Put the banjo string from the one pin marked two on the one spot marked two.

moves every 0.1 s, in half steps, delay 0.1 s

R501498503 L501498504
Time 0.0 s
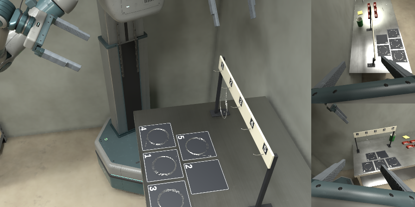C542 R438653479582557506491522403128e343678514 L568649518520583448404507473128e589542612

R516504503
R538514500497496501500
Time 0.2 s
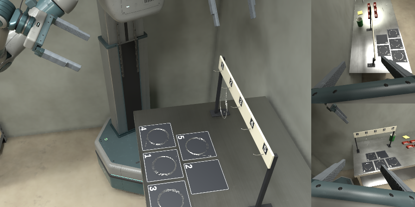C542 R438653479582557506491522403128e343678514 L568648518520583448404507473128e589542612

R570528498495494503500
R597540494492492504500 L501500503
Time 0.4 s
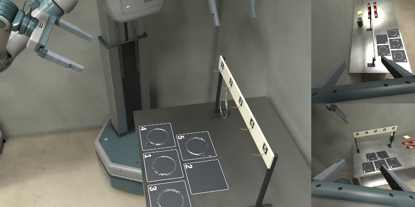C542 R441655479581558506492521403128e343678514 L567648518520583448404507473128e589542612

R616548494492492504500
R625552493492490504500e540486437
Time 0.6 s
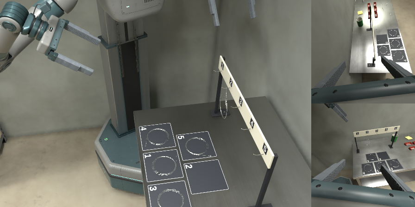C542 R449658478580559507495519402128e344676511 L567648518520583448404507473128e589541612

R627552491492490504500e559502429
R627552491491490503500
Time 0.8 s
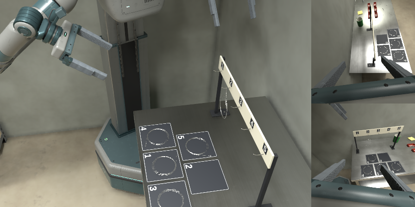C542 R459663478579560508497518402128e347674506 L568649518520583448404507473128e589541612

R629552492491490503500
R629554492491490503497
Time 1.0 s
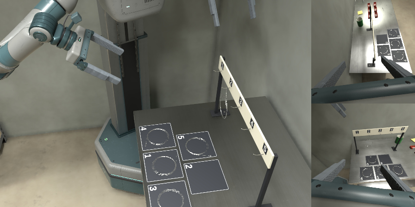C542 R469667477578561510500516401128e353675500 L567649518520583448404507473128e589541612

R631554493491490503500
R631554493491490503500
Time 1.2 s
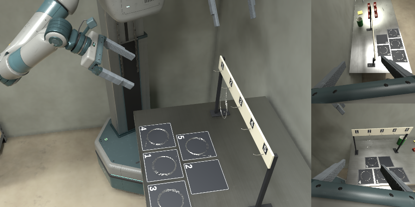C542 R479672476577562511503513401125e361678495 L567649518520583448404507473128e589541612

R631552493491490503500
R629552492492490504500
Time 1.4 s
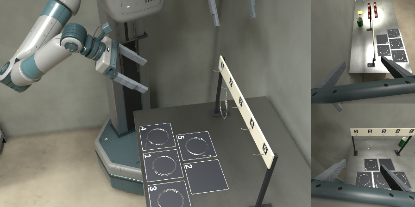C542 R490676475577563511506511401125e370682490 L568649518520583448404507473128e589541612

R629552492492492504500
R629552492492492504500
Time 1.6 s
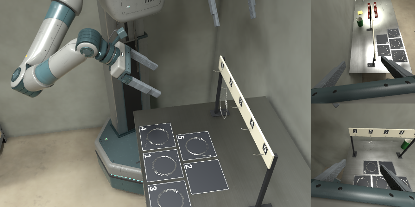C542 R500680474576564513508509401125e381685487 L568649518520583448404507473128e589541612

R629554492491490503497e631536480
R629554492491490503500
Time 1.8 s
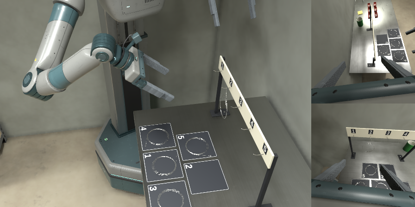C542 R510685474574565513511508401125e391688484 L568649518520583448404507473128e589541612

R629554492491490503500
R630554490490492505500
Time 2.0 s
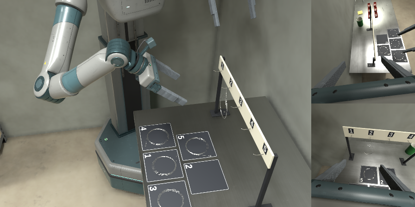C542 R521689473573566514514505401122e401691483 L568649518520583448404507473128e589541612

R621550491492492506500
R610546492492492504500
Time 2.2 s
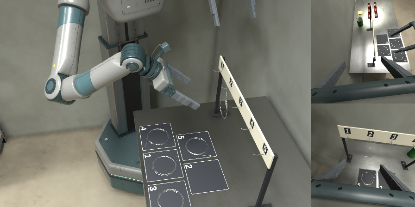C542 R531694472572568514517503401122e410693482 L568649518520583448404507473128e589541612

R590536494493494502500
R571528496495496503500
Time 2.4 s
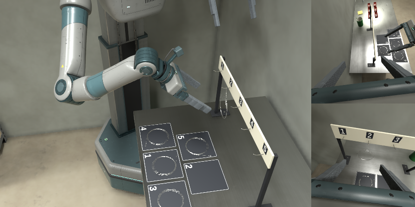C542 R540698471571569515519502402122e419693482 L568649518520583448404507473128e589541612

R545518498496498501500
R523510499
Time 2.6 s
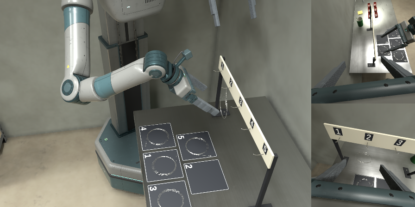C542 R545700471570570515520501402122e425693482 L568649518520583448404507473128e589541612

R508504501
hold
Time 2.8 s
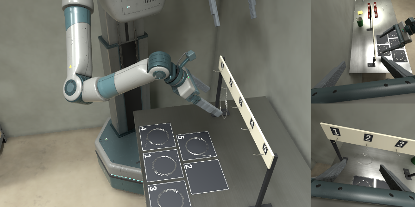C542 R547701471570570515521500402122e427693482 L568649518520583448404507473128e589541612

hold
hold
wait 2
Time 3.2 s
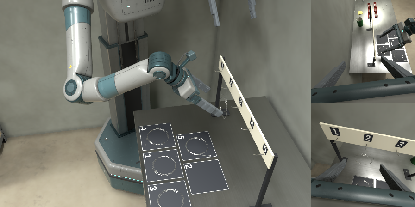C542 R547701471570570515520500402122e427693482 L568649518520583448404507473128e589541612

R499496504
hold
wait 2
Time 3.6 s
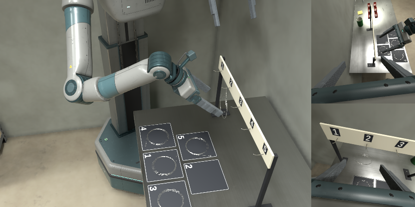C542 R547701471570570515520500402122e427693482 L568649518520583448404507473128e589541612

R511508504499504504500
R525522506499510508497
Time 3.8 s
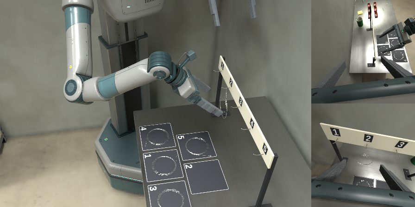C542 R547701471570570514520500402122e427693482 L568649518520583448404507473128e589541612

R539536509499514510500
R546542507499514510500
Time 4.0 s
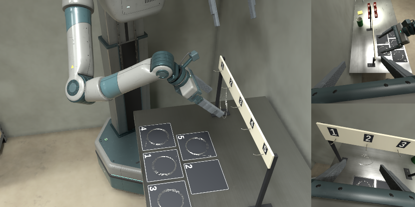C542 R550703472569571513518500402119e429693482 L568649518520583448404507473128e589541612

R544544506497510508500
R539540504498508506497
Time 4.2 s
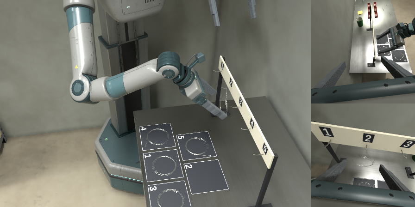C542 R554707472567573510514501401119e433694483 L568649518520583448404507473128e589541612

R530532506
R522524505499502502490
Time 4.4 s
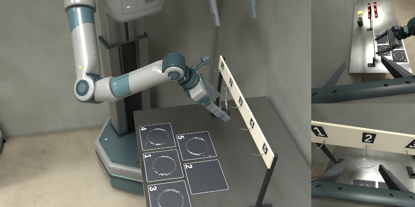C542 R556709472567574509513500401116e436695484 L568649518520583448404507473128e589541612

R512512502
R506504500500500500487
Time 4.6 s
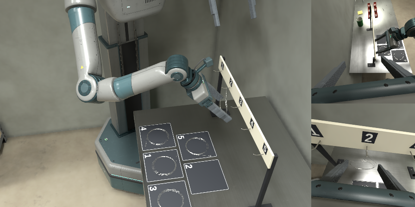C542 R559712473566575508512500401106e438695485 L568649518520583448404507473128e589541612

Re506504506
R499496497498500499491
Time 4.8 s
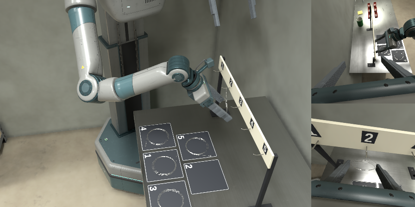C542 R559712473566575508512500401093e438695485 L568649518520583448404507473128e589541612

R497496497
hold
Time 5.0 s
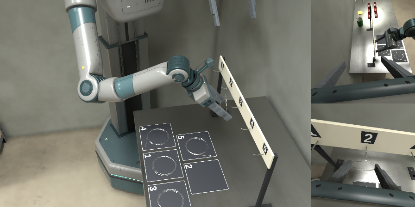C542 R559712472566575508512500401084e439696486 L568649518520583448404507473128e589541612

hold
hold
